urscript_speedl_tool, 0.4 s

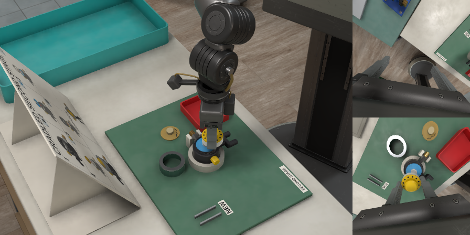R 51 919 871, 0 100 0, 12 0 99, 46. L 384 784 680, 0 100 0, -80 0 59, 110. Camera 1024, -2 70 71, 100 3 0

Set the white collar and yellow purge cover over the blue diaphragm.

speedl(in_tool([0.025, 0.018, 0.041, 0.00, 0.00, 0.00]), a=5) # right
rq_move(170) # right
speedl(in_tool([0.000, 0.000, 0.000, 0.00, 0.00, 0.00]), a=5) # left
rq_move(0) # left
